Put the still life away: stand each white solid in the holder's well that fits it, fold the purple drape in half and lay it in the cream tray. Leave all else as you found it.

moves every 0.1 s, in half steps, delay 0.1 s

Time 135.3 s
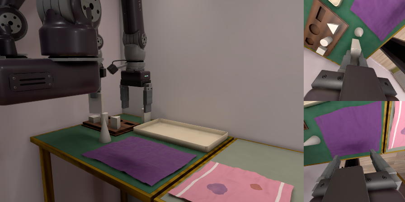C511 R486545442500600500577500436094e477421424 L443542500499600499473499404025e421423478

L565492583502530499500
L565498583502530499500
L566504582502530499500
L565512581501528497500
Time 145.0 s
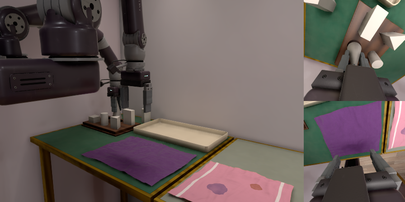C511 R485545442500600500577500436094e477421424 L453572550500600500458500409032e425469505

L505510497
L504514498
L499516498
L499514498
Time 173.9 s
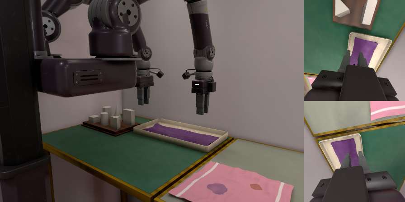C511 R546555463501600501436501423026e525434443 L488555509501600501564499577026e458437492

R477500474 L475500475
hold
hold
hold
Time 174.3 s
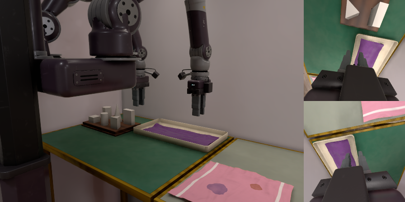C511 R544555460500600500436500423026e524432443 L485555506500600500564500577026e458435490

hold
hold
hold
hold
hold
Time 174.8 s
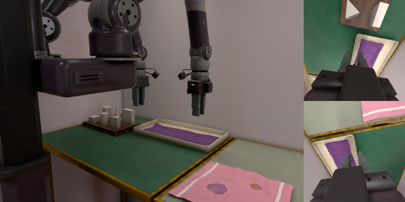C511 R544555460500600500436500423026e524432443 L485555506500600500564500577026e458435490

hold
hold
hold
hold
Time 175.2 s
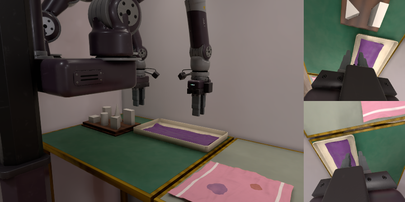C511 R544555460500600500436500423026e524432443 L485555506500600500564500577026e458435490

hold
hold
hold
hold
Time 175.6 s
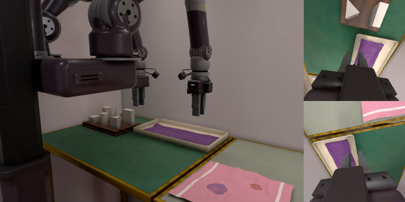C511 R544555460500600500436500423026e524432443 L485555506500600500564500577026e458435490

done
